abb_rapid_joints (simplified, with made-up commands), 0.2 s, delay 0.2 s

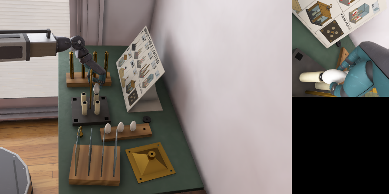R joints -6 82 95 -40 -62 33, 692 -47 929, -16 -38 -91, 92 -39 0, 11, tips 15 26 122, 15 68 123, 6 36 87, -9 32 78, -18 32 70. Torso joints 697. Base. Camera 348 -1104 1906, 38 63 -67, 91 -39 15
MoveAbsJ [-5.8,82.2,95.5,-40.4,-62.2,33.3], v10, fine, tool0;
g_MoveTo 10.8;
Set_thumb [15.1,26.1,122.2];
Set_index [15.1,67.6,122.9];
Set_middle [6.2,36.2,86.8];
Set_ring [-8.9,31.6,78.2];
Set_little [-18.3,32.2,70.2];
Set_torso [696.8];
Set_base [0.0,0.0,0.0];

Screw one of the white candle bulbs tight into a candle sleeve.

MoveAbsJ [-6.0,82.2,98.8,-40.9,-63.3,34.7], v80, fine, tool0;
g_MoveTo 0.0;
Set_thumb [17.2,43.6,116.6];
Set_index [18.1,47.9,118.8];
Set_middle [6.2,33.3,80.9];
Set_ring [-8.8,30.0,72.8];
Set_little [-15.9,30.8,64.4];
